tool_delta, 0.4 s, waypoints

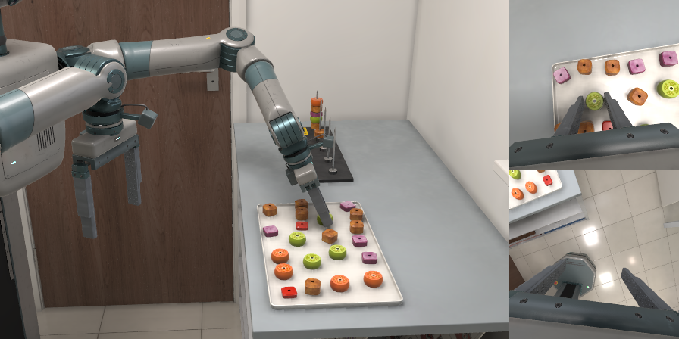R -260 569 1068, 0 100 0, -41 0 -91, 128. L 182 800 1492, 40 91 3, 6 0 -100, 47. Base. Camera 1644, 0 41 91, 100 0 0

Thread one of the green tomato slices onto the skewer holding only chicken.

R500500500 L499500500500500500494 B500500500
